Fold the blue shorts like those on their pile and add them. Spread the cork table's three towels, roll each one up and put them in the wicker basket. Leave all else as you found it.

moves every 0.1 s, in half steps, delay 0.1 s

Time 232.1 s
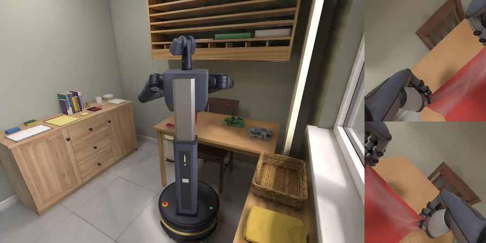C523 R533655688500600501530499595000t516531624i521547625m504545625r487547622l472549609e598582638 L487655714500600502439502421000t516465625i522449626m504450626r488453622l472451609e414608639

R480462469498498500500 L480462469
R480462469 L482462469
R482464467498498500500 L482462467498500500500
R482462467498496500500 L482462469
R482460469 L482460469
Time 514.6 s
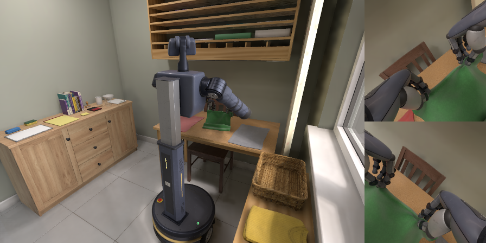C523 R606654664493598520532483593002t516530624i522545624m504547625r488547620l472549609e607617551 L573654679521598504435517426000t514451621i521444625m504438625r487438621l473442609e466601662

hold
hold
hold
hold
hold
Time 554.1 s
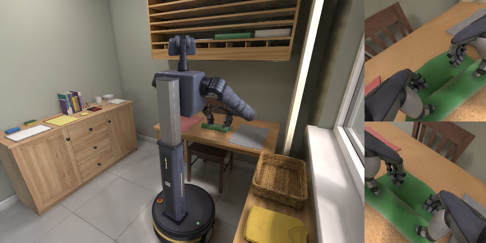C523 R593681637471595491533518592041t515519625i521575626m504574625r488575621l472576610e612617540 L565682654507595470436481425041t515482625i521425625m504425625r487426621l472425610e470606658

R496490496516500491500i500499500e507502476 L500488496516500491500
R496484494512500493500 L498484492512500493500
R494482492506500496500 L496482490508498496500e492496504
R491482488504500498500 L493482486504498498500
R489484485504500498500 L491484484502500498500
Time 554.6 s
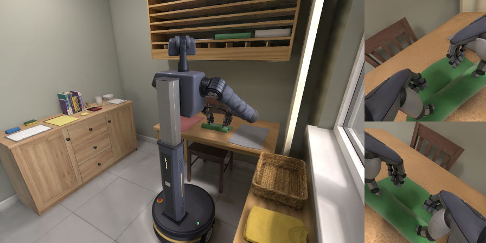C523 R592678636478597502534506594040t515519625i521574626m504575626r488575621l472576610e613617534 L565678653513597482436494423040t515481625i521425626m504425625r487425621l472423609e466607658

R493490488 L493490488
hold
R500500500
hold
hold
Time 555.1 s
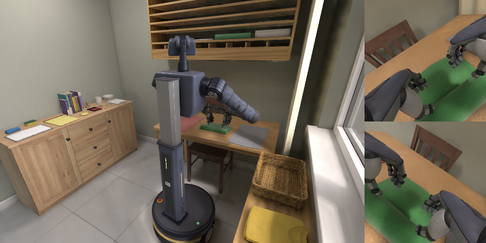C523 R591676634478598503534504594040t515519625i521574626m504575626r488575621l472576610e614617532 L564676651514597482436495423040t515481625i521425626m504425625r487425621l472423609e465607658

L500498500502500500500
hold
hold
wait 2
R478494469514500493500t500502500i500499500m500498500r500498500l500499500 L478494465514500493500t500499500i500502500m500502500r500501500l500501500
R457488440527500485500 L457490434527500485500
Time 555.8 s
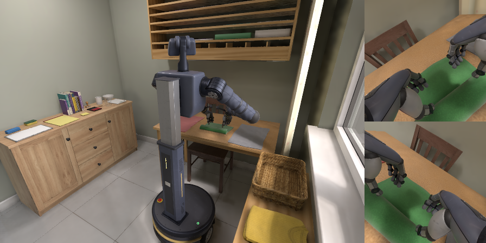C523 R591676634478598503534504594040t515519625i521574626m504575626r488575621l472576610e614617532 L564676651514597483436496423040t515481625i521425626m504425625r487425621l472423609e465607658

R452492430533500480500r500499500 L450494428533500480500
R459504444533500480500 L457504440533500480500e464540468
R472526467531500482500 L470526461529500483500
R483542485529500485500 L483542481527500483500
R492542492523500489500 L490542491521500487500
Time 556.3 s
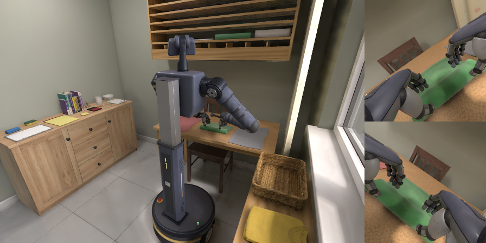C523 R582677621494595530532473591037t516521625i521573625m504573625r488573621l472575610e606626510 L554677637529595510438527426038t515480625i521427626m504427625r487426621l472424609e455617651

R496532494516500491500 L494532494516500491500
R496522498510500494500 L498522498510500494500
R498516500 L500514498
L502506500502500500500
R502502500
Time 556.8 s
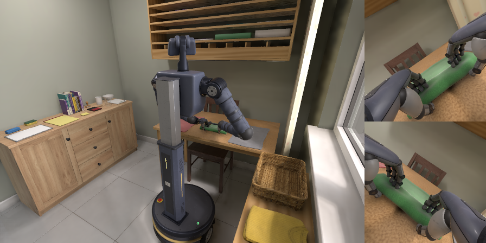C523 R581684621501590543530459586037t516521625i521573625m504573625r488573621l472575610e595633504 L553684637537590522440541431037t515480625i521427626m504427625r487426621l472424609e453624645

hold
hold
hold
R502500504510500494500t499506500i500495500m500495500r500495500l500496500e486510493 L500502504508500494500t500494500i500506500m500505500r500505500l500506500
R504502506519500489500 L500502508517500489500
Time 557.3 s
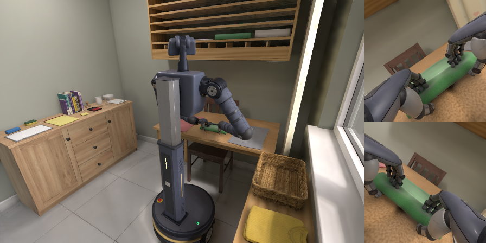C523 R581685621501590543530459586037t516521625i521573625m504572625r488573621l472575610e595633504 L553685637536590522440541431038t515480625i521427626m504427625r487426621l472424609e453624645

R502502504521500489500t500506500i500494500m500495500r500495500l500496500 L500502506521500489500t500494500i500506500m500505500r500505500l500505500e503510490
R502500504518500491500t500506500i500494500m500495500r500495500l500495500 L502502504518500491500t499495500i500506500m500506500r500505500l500505500
R504498506500500500500t500505500i500494500m500495500r500495500l500495500 L502498506500500500500t499495500i500506500m500506500r500505500l500505500
R506494508483500511500t500505500i500494500m500494500r500495500l500495500 L502494508482500509500t500495500i500506500m500506500r500505500l500505500
R508492508473500515500t500506500i500494500m500494500r500495500l500494500 L505492512473500515500t500495500i500507500m500506500r500505500l500505500
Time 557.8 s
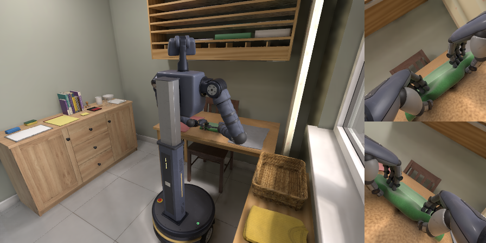C523 R582684622507584554527447580020t515530625i521564626m504565626r488565621l472568610e587637501 L554685638542585532443553437020t515471625i521437626m504436626r487434621l472433609e454626643

R506494506471500515500t500506500i500494500m500494500r500495500l500494500 L504492510471500517500t500494500i500507500m500506500r500505500l500505500
R506494506471500515500t500507499i500493499m500494499r500495500l500494500 L504492510471500515500t500494499i500507499m500506499r500505500l500505500e508470530
R506494506471500517500t500508499i500493499m500493499r500495500l500494500 L502494508473500515500t500493499i500508499m500507499r500505500l500505500
R506496506471500517500t500509499i500493499m500493499r500495500l500494500 L502494508473500517500t500493499i500508499m500506499r500505500l500505500
R504496504473500515500t500504498i500493499m500493499r500495500l500494500 L502496506473500515500t500496499i499508498m500506499r500505500l500505500
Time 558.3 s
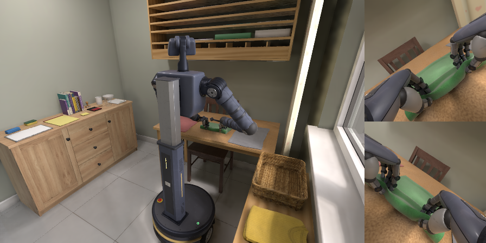C523 R583683624493595530533473591009t515533626i521557626m504558626r488558622l472559610e605627512 L554683640530595509438527426008t515467625i522444626m504443626r487442622l472441609e455619650

R502498502482500509500t500504498i500492499m500498499r500495500l500494499 L500498504482500509500t500497499i499504499m500507499r500506500l501505500
Rt500513497i499496498m501497498r500493500l501495499 L498500500494500504500i499502499r500506500l501505500
R500500498498500500500t501518496i499495497m501496498 Lm501507499r500506500l500505500
R502500498t501522495i499493497m500495498 Lt500490497i499506498m501502498r500505499
Lt501485496i499509497m501503497l500502500
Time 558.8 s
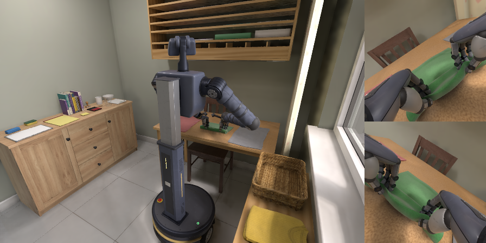C523 R583682624486597518534488593007t515534626i522556626m504556626r487550622l473551609e610623518 L555682640522597497436512424007t515469626i521446626m503448627r487449622l472449609e456615653

Rt501518494 Lt501482495i499511497m500504497
Rt501518494m501493497r500497499l500499500
Ri499489496
R504498502496500502500 L500498502496500502500
R506492506488500507500 L504490508488500509500t501483495
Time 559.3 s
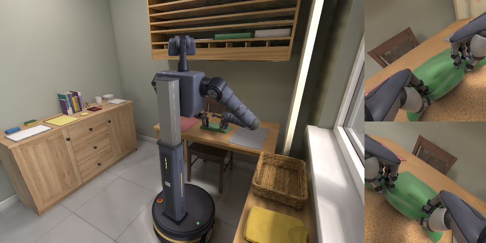C523 R583682624486597518534488593006t515536626i522557627m504557627r487549623l473550609e610623518 L555682640522597497436512424005t515467625i521447626m503448626r487452622l472451609e456615653

R511484511481500511500 L509484516481500513500
R515482517477500513500e526466547 L511482519477500513500
R515482519477500513500 L513482521477500513500i499510496
R517484521477500513500 L515484525477500513500e527462523
R519488523475500513500 L517486527477500513500m501505498
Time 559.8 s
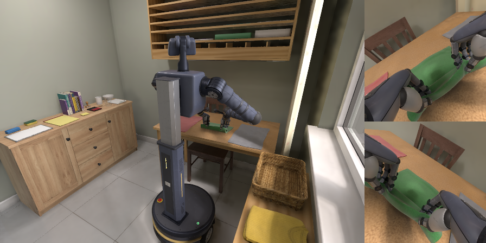C523 R586679627477597501534507594005t515536626i522556627m504556626r487548622l473549609e615617527 L557679643513597480436493424004t515467626i521447626m503448626r487452621l472451609e460609657

R519492527477500513500 L517490529477500513500
R521496527477502513500 L520496531477500513500
R521498527477500513500 L520500531477500515500
R519502527477500513500 L518502531479500515500
R519506527477500513500 L517506529479500513500
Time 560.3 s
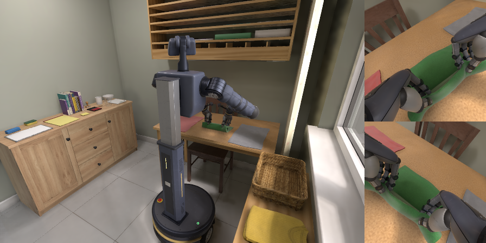C523 R590677632465591480532531590005t515536626i522556626m504556626r487548622l473549609e615612542 L561677650501591459438468428004t515467626i521447626m504448626r487453621l472451609e468602661

R517508525479500511500 L517508527481500511500
R515510521484500507500 L513510523484500509500
R513512515490500504500 L511510519490500506500
R510512509 L509512514496500502500
R508510506 L506512508
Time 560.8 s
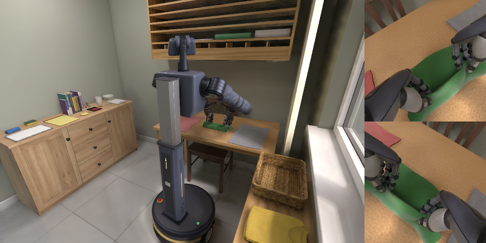C523 R593679638456583466528549583005t515536626i522556626m504556626r487547622l473549609e610611555 L565679655492583445442451434004t515467626i521447626m504448626r487453621l472451609e478602659

R506506504
L500502504
hold
hold
hold
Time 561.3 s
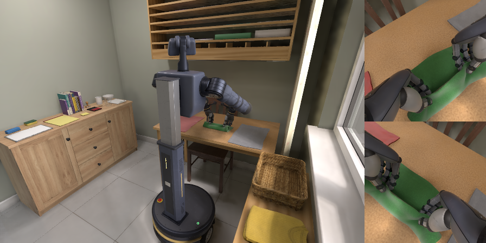C523 R594681639456583466528549583005t515536626i522556626m504556626r487547622l473549609e609611557 L566681656492583445442451435004t515467626i521447626m504448626r487453621l472451609e479603658

R502502504506500496500t501516495i498493497m500496498r500502500l499502501 L500502504508500496500t501485496i499507498m500502499r500498501l499498500
R504504506514500491500t500503497i499503499m500505499r500507500l497512502 L502504508514500493500t501497498i500496500m500492500r500492501l498490501e488494505
R504502508519500489500t500488499i499512500m500514500r499525502l498519501 L502504508519500489500t500510499i500485501m500484500r500481501l499478501e488494507
R504502508523500487500t500483499i499515499m500511499r499524500l500520500 L504500508523500487500t500515499i500481500m500479500r500479500l501477500
R502502506525500487500t499483499i499516499m500513500r501517499 L504500504523500487500t500515499i500481497m500485499r501486499
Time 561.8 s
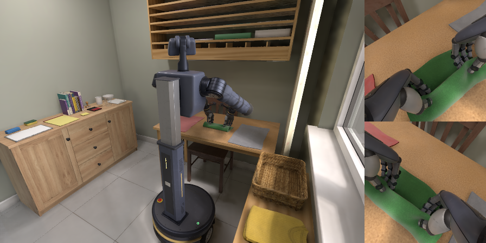C523 R596681641462589475530538587019t516530625i521564626m504565626r486563623l470564610e611612554 L567682658498589455440463430018t515470625i521439628m504437626r487440622l470435611e477602659

R500500506525500487500t500492499i500509499r501507498l501508499 L504500504523500487500t500508500i500489498r500491499l502492499
R498498504523500487500i500503500m500505500l501506499 L504500502523500487500t500502500i500496499r500494500
R500496504521500489500t500501500r500501500 L504496502521500487500
R500492502517500489500l501502500e509502476 L502490500517500489500i500501500r500498500l500499500
R500486502516500491500e509500480 L502486500516500491500
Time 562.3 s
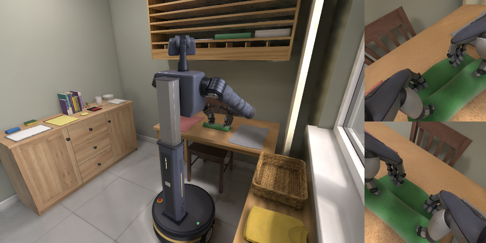C523 R596681643473596495534515593041t515519624i521575625m504574625r487575621l472577609e612614545 L568681660509596474436486424041t515481624i521425625m504425625r487426622l473423609e473604659

R496480498512500493500e507500480 L500480496512500493500
R494478492e507498482 L496478492506500496500
R489478485504500498500e509496480 L491478484504500498500
R487482481504500498500 L489480481504500498500
R491490486 L493488484
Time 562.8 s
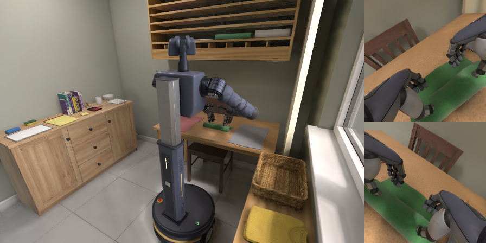C523 R595676641478598503534505594040t515519624i521575625m504574625r487575622l473577609e615614540 L568676658514597482436495423040t515481624i521426625m504425625r487425622l473423609e469604659

hold
R500500500
hold
R498498498502500500500i500499500r500499500l500499500 L498500498502500500500m500499500r500501500l500501500
R489496487512500493500t500505500i500497500m500498500 L487498487512500493500t500495499i500502499m500501500
